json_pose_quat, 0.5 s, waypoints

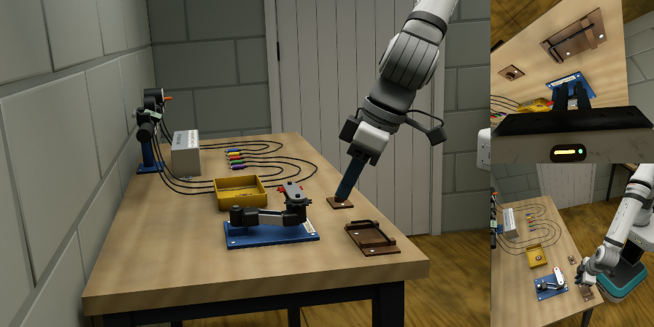R 656 115 87, 32 -31 -90, 64 77 -4, 14. Camera 1099 828 352, -35 -91 -25, -93 37 -7
{"arm": {"position": [0.656, 0.115, 0.087], "rotation": [0.207, 0.329, 0.917, -0.095], "gripper": 0.014}}

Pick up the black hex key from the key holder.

{"arm": {"position": [0.626, 0.137, 0.072], "rotation": [0.205, -0.153, 0.952, -0.169]}}
